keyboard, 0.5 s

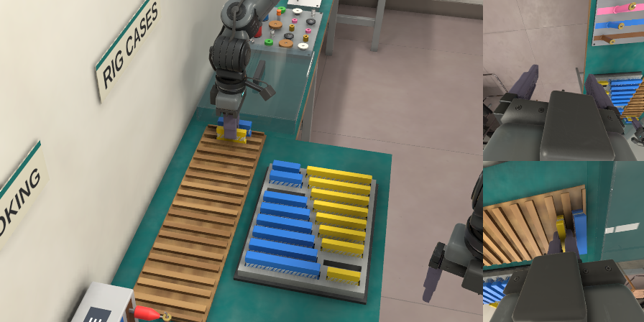R -16 912 1179, 0 100 0, 22 0 97, 11. L 320 725 546, 0 100 0, -88 0 48, 94. Base. Camera 953, 1 65 76, 100 -1 0

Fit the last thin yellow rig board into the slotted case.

R> d1 r26 s1 x11
